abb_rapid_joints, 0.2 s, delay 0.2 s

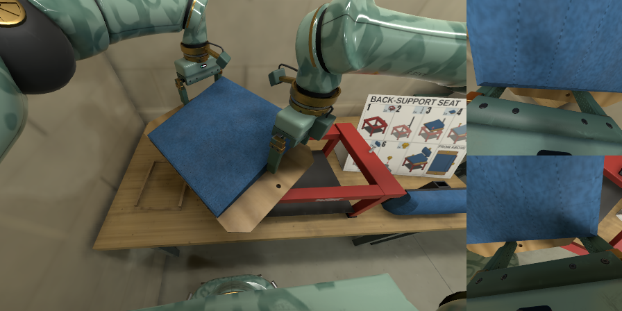R joints 113 44 -85 126 145 -119 88, 387 -157 295, -1 -1 -100, 60 -80 0, 110. L joints 122 -5 -126 43 -80 99 45, 632 35 288, 3 0 -100, -61 80 -1, 110. Torso joints 257. Base. Camera 176 -8 565, 62 -7 -78, -11 -99 0
T_ROB_R: MoveAbsJ [112.6,43.5,-84.5,126.3,145.4,-118.8,87.5], vmax, fine, tool0;
T_ROB_R: g_MoveTo 110.0;
T_ROB_L: MoveAbsJ [122.3,-4.5,-125.7,42.6,-79.6,98.7,44.8], vmax, fine, tool0;
T_ROB_L: g_MoveTo 110.0;
Set_torso [257.1];
Set_base [0.0,0.0,0.0];

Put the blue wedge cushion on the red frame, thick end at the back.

T_ROB_R: MoveAbsJ [112.8,42.8,-84.4,125.5,144.4,-118.9,87.7], vmax, fine, tool0;
T_ROB_L: MoveAbsJ [122.3,-5.8,-125.8,41.7,-78.9,101.2,44.2], vmax, fine, tool0;
Set_base [-12.8,-7.8,-1.0];
